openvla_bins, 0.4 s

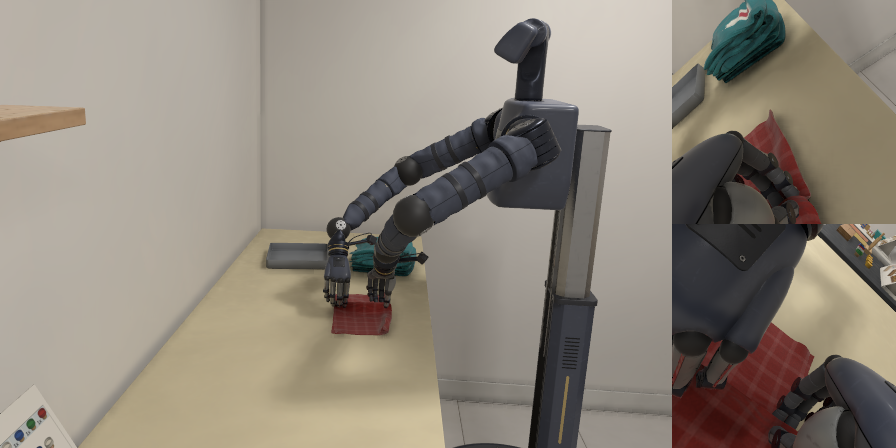R 20 230 1915, -2 97 24, 2 24 -97, 0, tips 16 42 122, 20 57 125, 5 57 124, -12 56 122, -28 55 109. L 147 235 1916, -3 97 25, 2 25 -97, 0, tips 16 -44 122, 21 -57 125, 4 -55 124, -13 -52 121, -28 -53 110. Base. Camera 726, 3 -97 -24

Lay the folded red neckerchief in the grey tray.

128 107 123 128 128 128 0 129 129 128 128 127 128 128 127 128 128 127 128 128 127 128 129 107 123 127 128 128 0 128 128 128 128 128 128 128 128 128 128 128 128 128 128 128 128 128 128
